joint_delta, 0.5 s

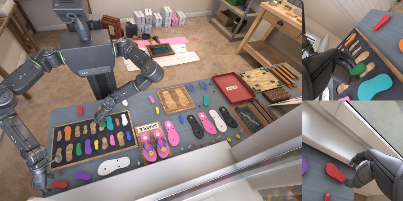R joints 91 42 -120 72 61 -39 68, 659 -317 811, 0 0 -100, 97 -25 0, 39, tips 13 13 104, 20 65 105, 5 65 105, -8 34 55, -17 33 50. L joints 102 21 -130 121 42 -23 45, 369 -30 820, 10 2 -100, -11 99 1, 21, tips 12 -22 105, 20 -56 105, 5 -56 105, -8 -35 51, -18 -34 47. Torso joints 674. Base. Camera 877 104 1678, -55 21 -81, 29 95 5

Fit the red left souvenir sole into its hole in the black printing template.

R500500500500500499501501t500500500m500500500r500500500l500500499 L472449486453497540465486t501497499i500501499m500501500r500500500l500500500 B500500500
